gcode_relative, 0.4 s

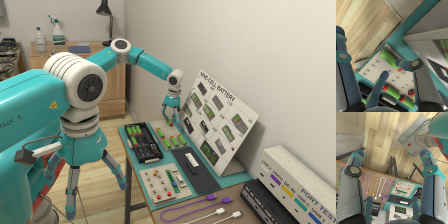R 344 -238 329, 0 0 -100, 0 100 0, 126, tips 0 -73 123, 72 0 123, 0 72 123, -72 0 123. L 504 458 49, -1 0 -100, 89 45 -1, 23, tips 0 18 123, 96 0 108, 0 -18 123, -96 0 109. Base. Camera 484 -544 699, 1 85 -53, 99 6 11

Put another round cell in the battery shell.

T2 G91 G1 X-0.4 Y0.3 Z-24.0 A0.0 B0.0 C0.0 S22.3
